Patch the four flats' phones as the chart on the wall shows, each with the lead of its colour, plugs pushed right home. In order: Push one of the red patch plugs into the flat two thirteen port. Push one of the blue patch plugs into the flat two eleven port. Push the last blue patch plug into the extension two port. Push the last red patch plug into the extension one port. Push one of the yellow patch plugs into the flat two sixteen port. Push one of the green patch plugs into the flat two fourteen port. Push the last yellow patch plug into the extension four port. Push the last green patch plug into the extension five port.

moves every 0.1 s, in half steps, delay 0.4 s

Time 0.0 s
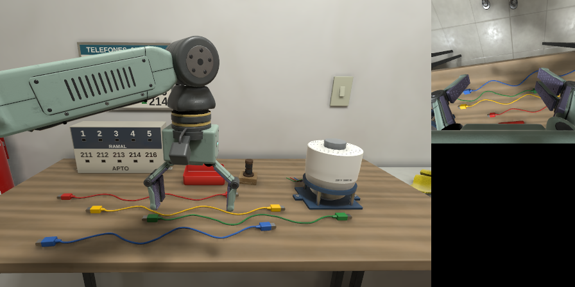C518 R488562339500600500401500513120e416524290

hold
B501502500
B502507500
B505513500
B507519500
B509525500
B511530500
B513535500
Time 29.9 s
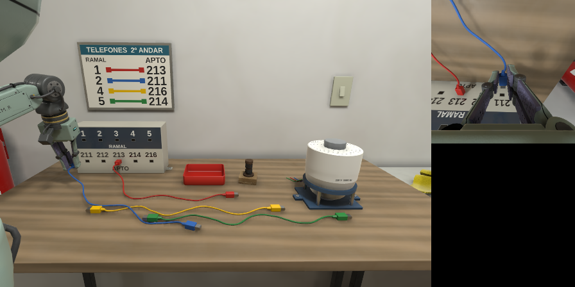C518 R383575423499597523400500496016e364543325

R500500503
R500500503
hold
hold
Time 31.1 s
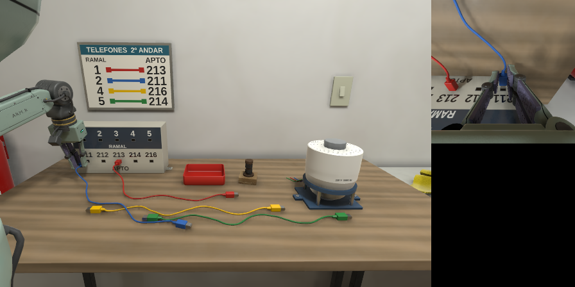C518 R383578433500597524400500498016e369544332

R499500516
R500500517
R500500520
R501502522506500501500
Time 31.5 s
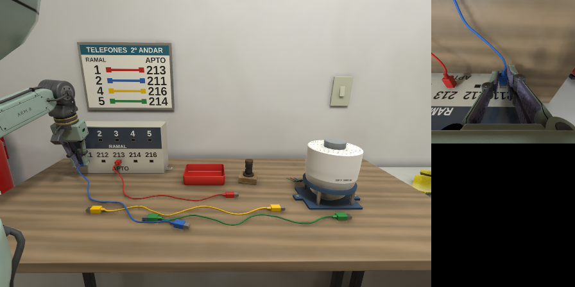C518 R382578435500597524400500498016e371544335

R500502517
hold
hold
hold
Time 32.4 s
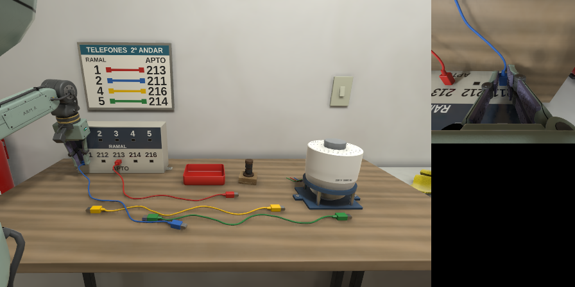C518 R382578437500597523400500498016e374543338

hold
R500500497499500498512
hold
hold
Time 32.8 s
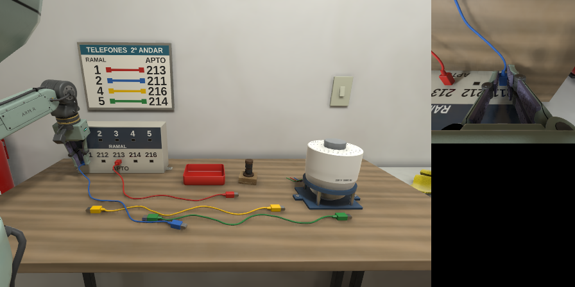C518 R382578437499597524400500498016e372544336

hold
R502496499
R508478487
R518458471500502500506
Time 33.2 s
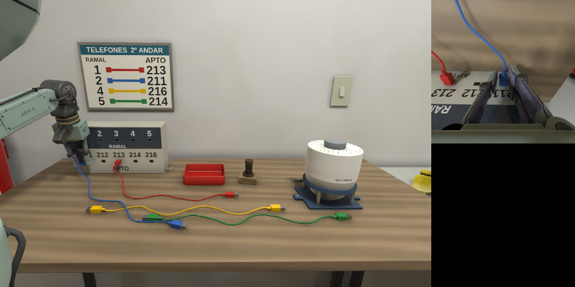C518 R382578437500597524400500498025e372544336

R541462454500514500500e482480473
R562478446498528501500e479490468
R568492447498534501500e481502474
R566500451499536498500e483506478
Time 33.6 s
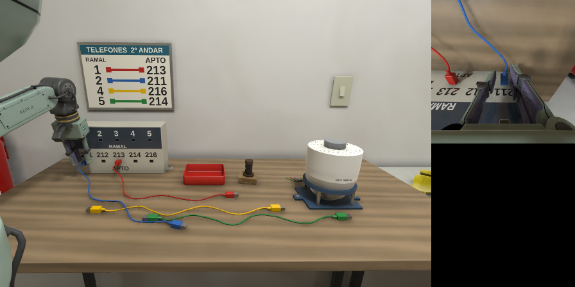C518 R384575435500597524400500498028e372543336

R561504454497536500500e487510482
R560502457497538500500e492514493
R557502460497538500500e495512496
R554504462497538500500e496510498
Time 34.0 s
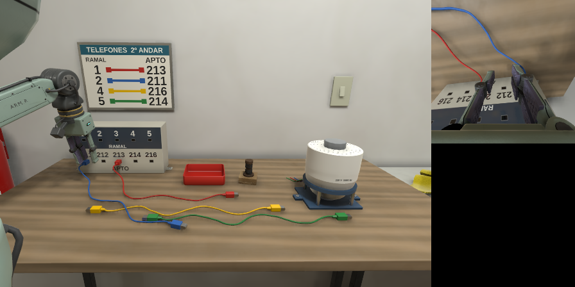C518 R396570424503597523402499518034e368541329

R552502463497538500500e498510501
R552502463497536500500e500510503
R549502466499536498500e500506500
R549502466499536498500
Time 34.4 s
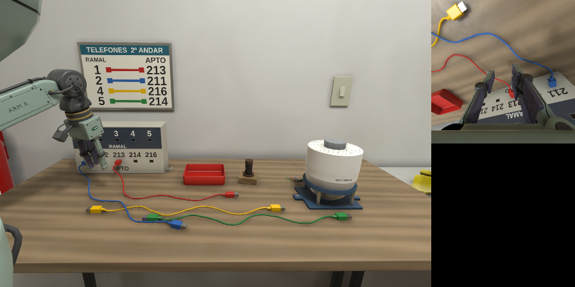C518 R409571414509598520410499545034e365543326

R549502466497536500500
R549502466498536501500
R549502466498536501500
R546500465498536501500e506502511
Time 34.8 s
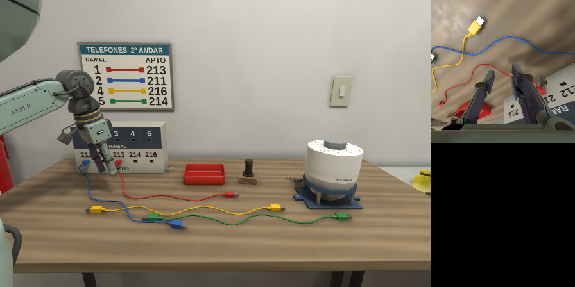C518 R420571406514598516427499568034e365545326

R548502467498536501500e504480502
R548502467498536501500e506472501
R551502464498536501500e510486510
R552502463499536498500e513500518
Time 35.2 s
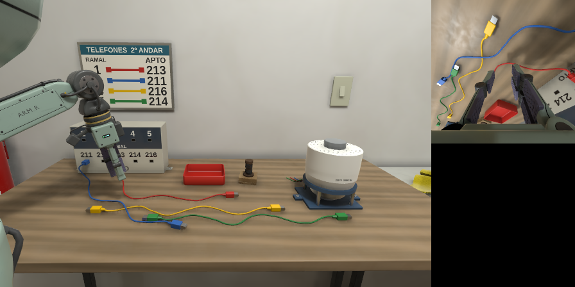C518 R431572398517598511448500585034e366547328

R551502464499536498500
R552502463500538500500
R554502462498536501500
R557502460498536501500e523496528
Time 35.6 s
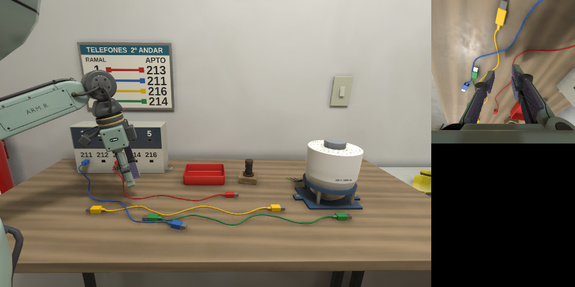C518 R442572390518598505473500596034e368543330

R559502458500536500500
R560502457500536500500
R562508456500534500500
R559514458501530502500
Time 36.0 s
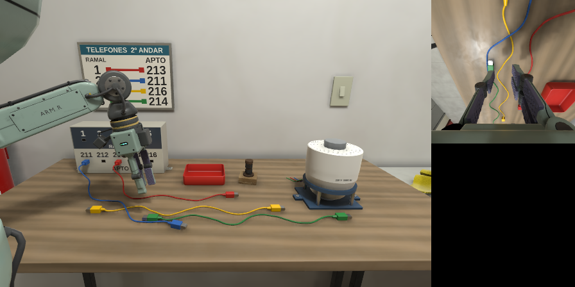C518 R454573382518598500501500600034e371545335

R546522468500522500500e526504525
R530528480500514500500e512506513
R514526489
R505518496
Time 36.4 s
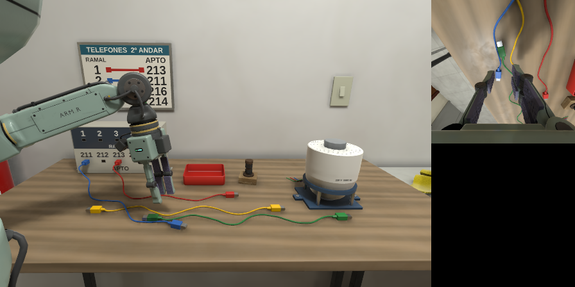C518 R467574372517598496528500596034e377545342

R500510500
hold
R500502500
hold
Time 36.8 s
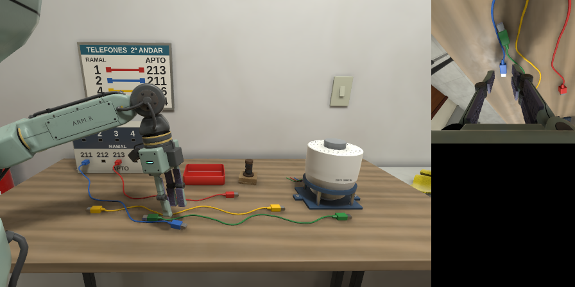C518 R473579368516599494536499593034e381546346

hold
hold
R510514497498496501494
R521530494498492501500
R519534496500494500500
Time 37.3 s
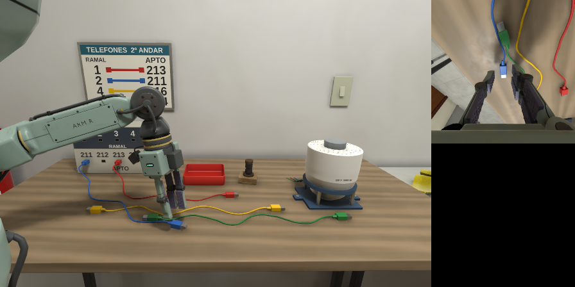C518 R473580368516599494536499593034e381547345

R510532497500496500500
R503522498
R499514498
R490506503
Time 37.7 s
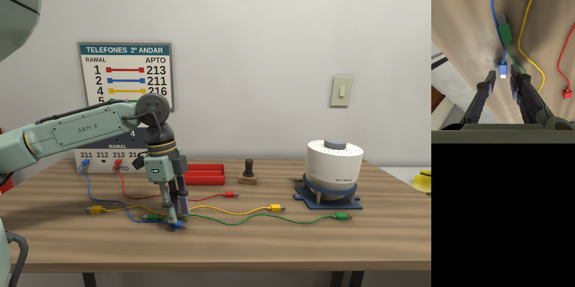C518 R475584368516599494533500594028e382548347

R482502506e486500488
R479502508e481500484
R479502508
R486502505
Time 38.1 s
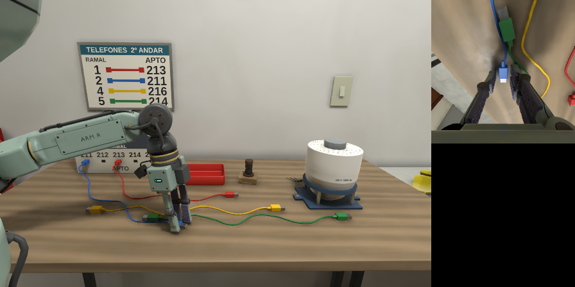C518 R476589367516599494532500595028e382551347

R494502502
hold
R500502500500498500472
hold
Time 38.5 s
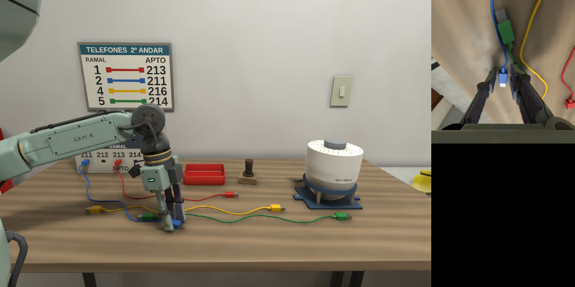C518 R472589369516599495532500595028e379551345

hold
hold
hold
hold
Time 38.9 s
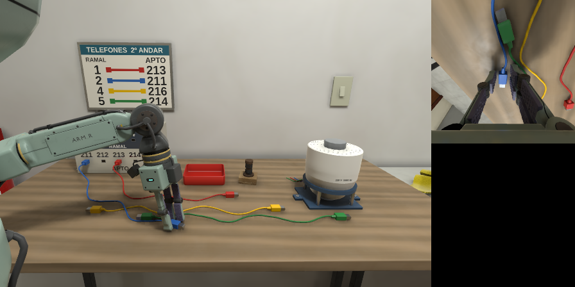C518 R472589369516599495531500595025e379551344

hold
hold
hold
hold
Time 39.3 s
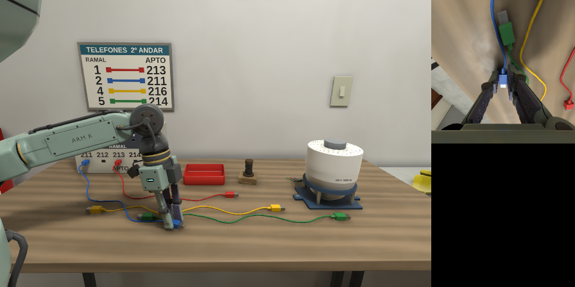C518 R471589369516599495531500595016e379551344

R497500492
R494500485500502500510
R496500488
hold
hold
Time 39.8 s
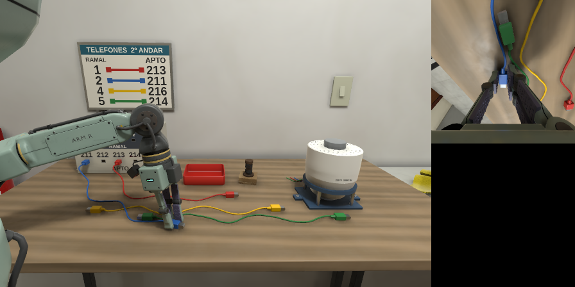C518 R471589369516599495531500595016e379551344

R498500501
R494500502
R491500504
R492502503
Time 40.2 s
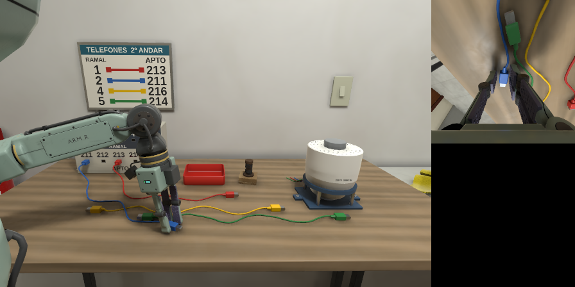C518 R471589367516599495532500595026e378552343

R494502502
hold
hold
R500502500500498500474
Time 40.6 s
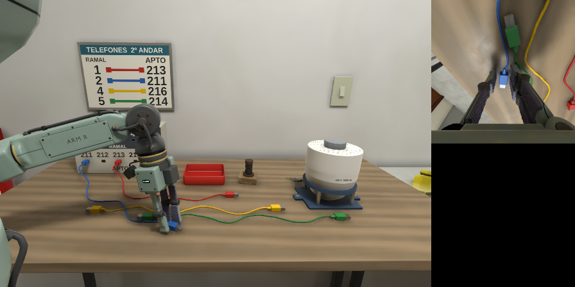C518 R470589367516599495532500595026e377552343

hold
hold
hold
hold
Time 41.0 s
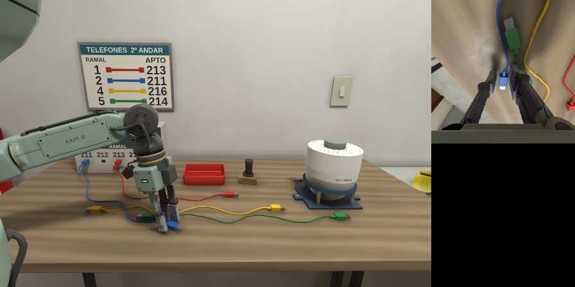C518 R469589367516599495532500595026e376552342

hold
hold
hold
hold
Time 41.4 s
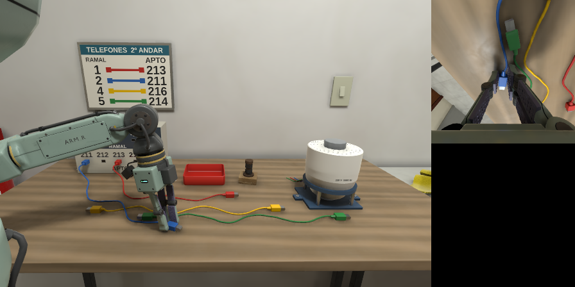C518 R469589367516599495531500595017e376552342

hold
R500470500500498500500
R498440501500492500500e504462499
R492420503500478500500e501446492
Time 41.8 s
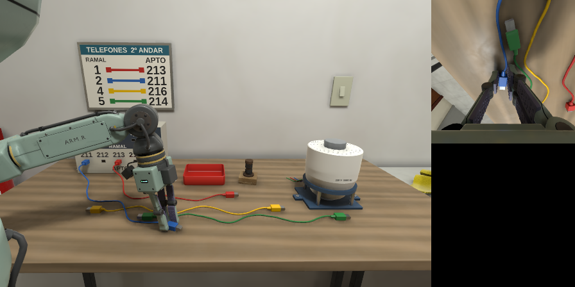C518 R469589367516599495531500595016e376552342

R483418510500466500500e494444482
R471430522499464498500e490456477
R460446530497464500500e485468474
R451464534498462501500e481478472
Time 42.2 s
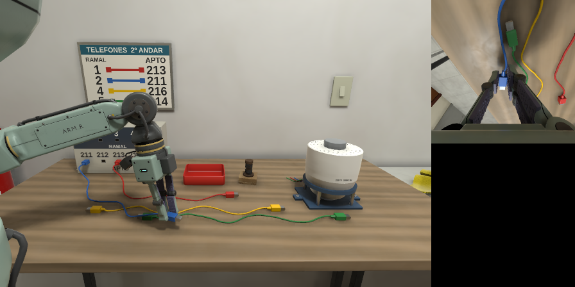C518 R469580368516599496526500597016e377549342

R449476538501462502500e480482470
R449482538500464500500e481486472
R449482538500462500500
R452482536501462502500
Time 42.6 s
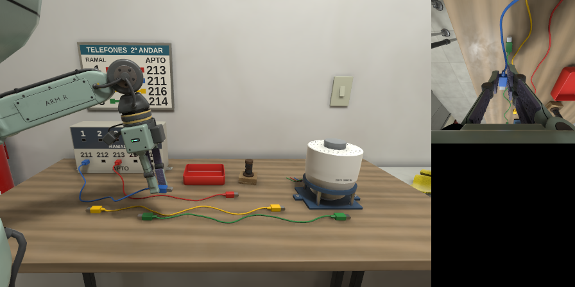C518 R461566373517598500498501600016e375538337

R452484536501464502500
R452484536500462500500
R454484535500462500500e494478479
R452484533501464502500
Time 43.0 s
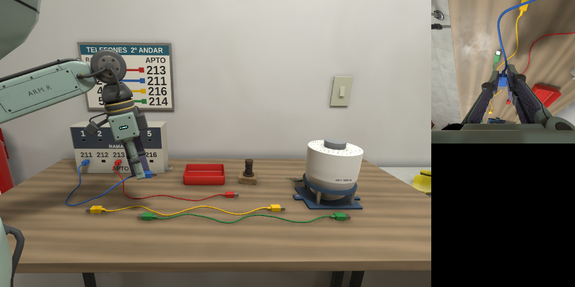C518 R450562381517598505470501595016e371535331

R452486533501462502500
R454490535500462500500
R454492535500464500500
R452492536501464502500e501484492
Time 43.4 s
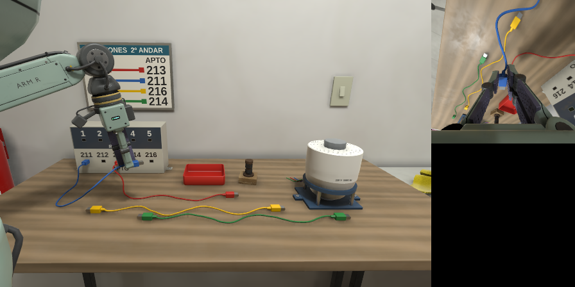C518 R440558389515599509444501583016e369532327

R450494537501462502500e503480490
R452496539501462502500e504484495
R448498541500462500500e504490499
R447498540500464500500e506490501
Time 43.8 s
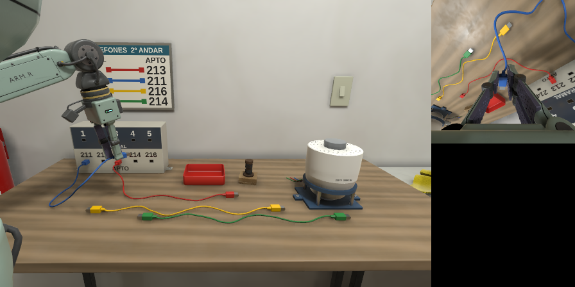C518 R429556397511599513423501564016e368529325

R446498541501462502500
R444498542501462502500
R440498547501462502500
R438500551501464502500
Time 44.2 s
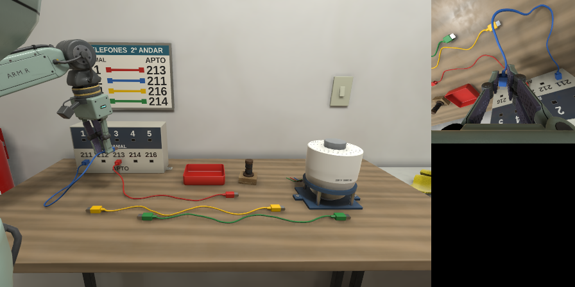C518 R418555406507599515408501539016e369526324

R442504553501466502500e520494523
R456512555501474502500e522498526
R474516552501486502500
R488516541501494502500
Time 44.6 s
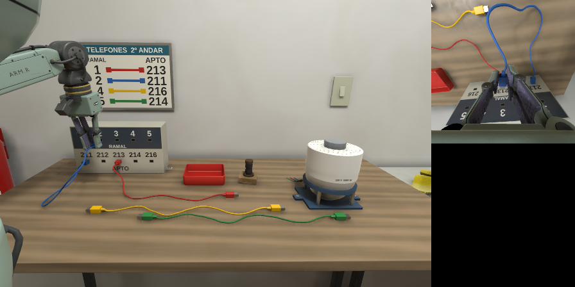C518 R405555416502599516401500511016e371525326

R497512530
R502506519
R503502510
hold
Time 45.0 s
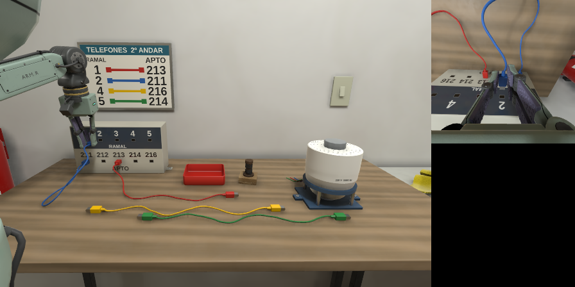C518 R397557427499599516400500495016e376525333

R501500502
hold
hold
hold
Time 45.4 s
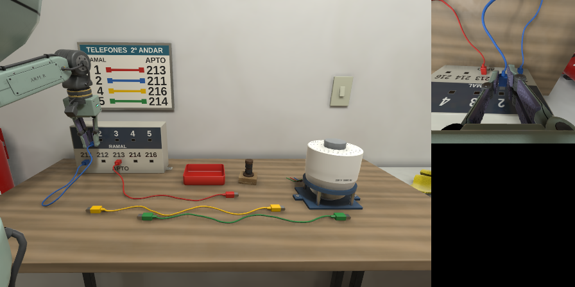C518 R397558431498599517400499494016e379526336

R500500510
R500500520
R502500519
R501500514
R500500513
R498500511
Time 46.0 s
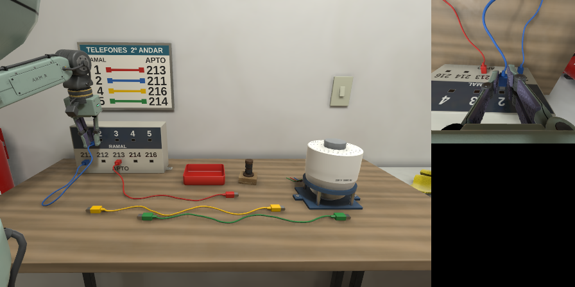C518 R397558432499599517400500494016e380526337

R498500511502500499500
R500500513
hold
hold
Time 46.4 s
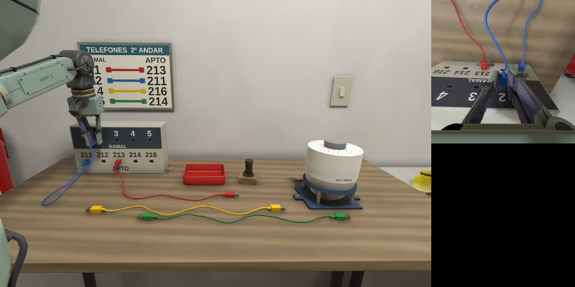C518 R397558435499599516400500494016e383527341

hold
R500502513
R499502518
R500502523506500501500
R499502526
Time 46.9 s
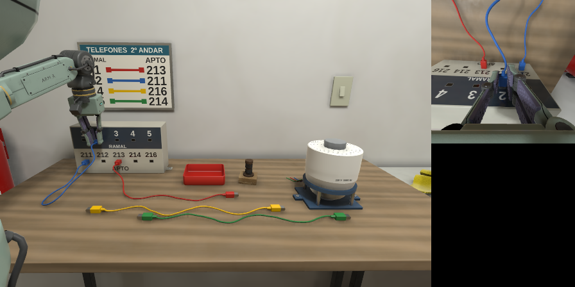C518 R397558436499599516400500494016e384527342

R499502526
hold
hold
R500502510
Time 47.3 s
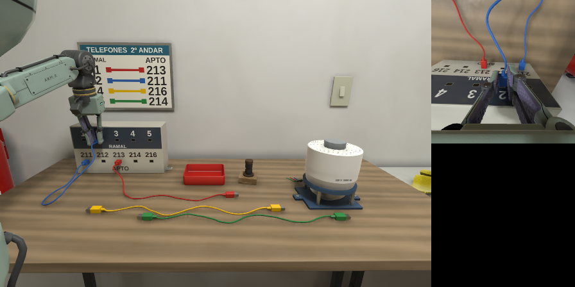C518 R397558437499599515400500495016e386527343

R500502503506500501500e489492488
R500502500
R500502497
hold
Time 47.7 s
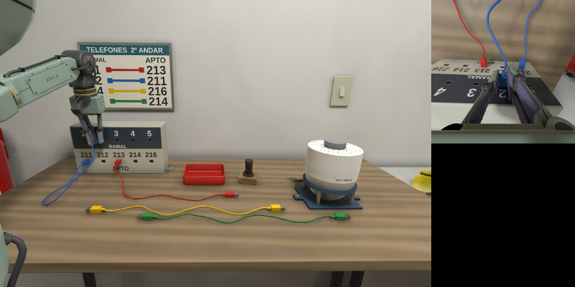C518 R397558438499599515400500495016e387527344

hold
R499500498499500498512
hold
hold
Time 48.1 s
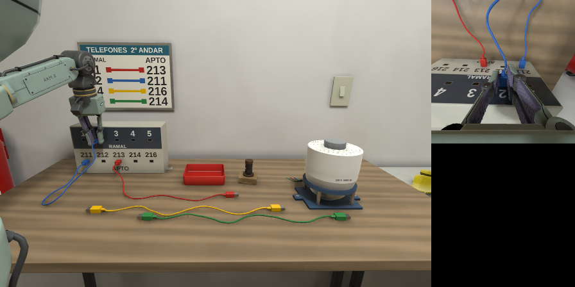C518 R397558438499598517400500495016e385526342

hold
R503496498
R512478489
R523460478500502500506
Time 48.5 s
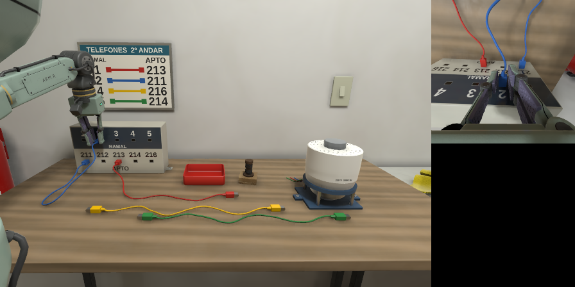C518 R397558437500599517400501495023e385527342

R553466468500510500500
R581482464500522500500e495484486
R593498467498530501500e498490491
R597504469500534500500e500498500
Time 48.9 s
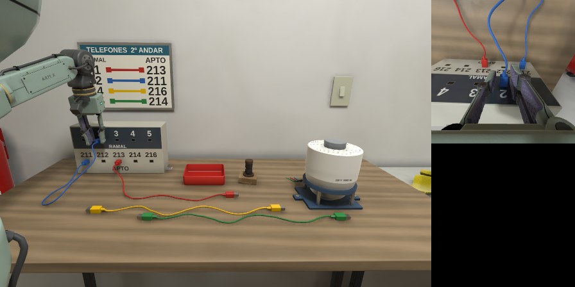C518 R398556436500599517400501495028e385526341

R591508471499536498500e502504506
R585508473499538498500e506506511
R584508475499538498500e510508513
R579510475500536500500e511510514
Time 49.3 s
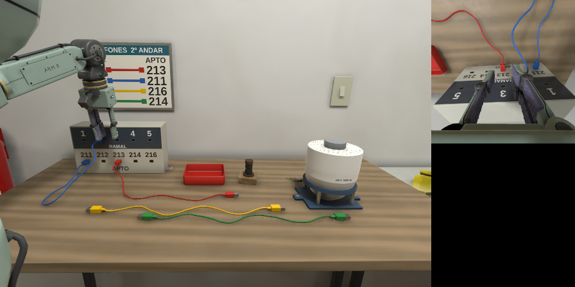C518 R413552429501598517400500509034e384522339

R573512477500536500500e512510516
R573514480499536498500e514510519
R573518480499536498500e517512522
R571520481499536498500e518514521
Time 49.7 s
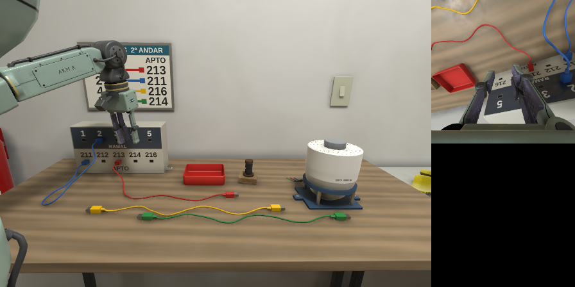C518 R433553423506599516407500537034e385523340

R571520481500536500500e521514522
R571520481500536500500e524516525
R571520481500536500500e528514527
R571520481499536498500e529514526
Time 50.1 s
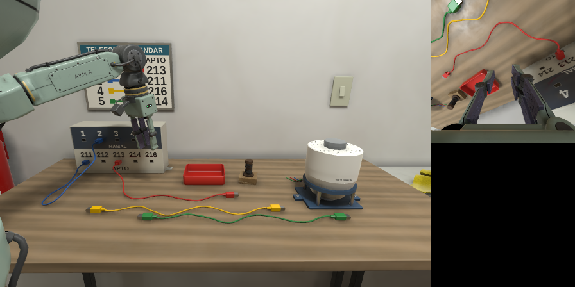C518 R449557418510599514420500560034e388525344

R576522481499536498500e532516526
R574522482500536500500e535516526
R576522481500536500500e540512527
R580522480500534500500
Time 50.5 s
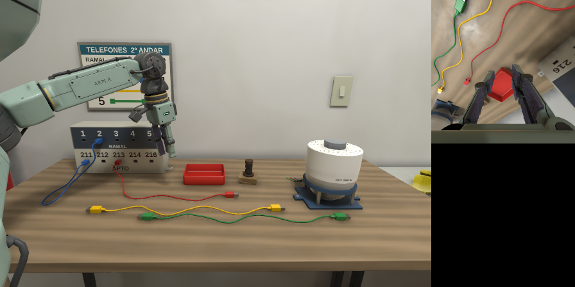C518 R464561414513599510440500580034e393528349

R584524479502534499500
R584526479500534497500
R577528479499530498500e550514523
R568532481500524500500e543512518
